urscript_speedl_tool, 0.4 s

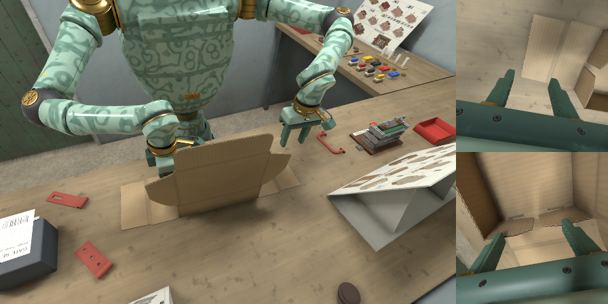R -132 540 384, 0 100 1, 30 1 -95, 88. L 229 504 510, -1 100 -1, -95 -2 -30, 53. Base. Camera 624, 4 74 67, 100 -6 0

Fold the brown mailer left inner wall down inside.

speedl(in_tool([0.000, 0.000, 0.000, 0.00, 0.00, 0.00]), a=5) # right
rq_move(50) # right
speedl(in_tool([-0.011, -0.123, 0.074, 0.01, -0.01, 0.00]), a=5) # left
rq_move(125) # left
set_base([0.000, 0.000, 0.000])
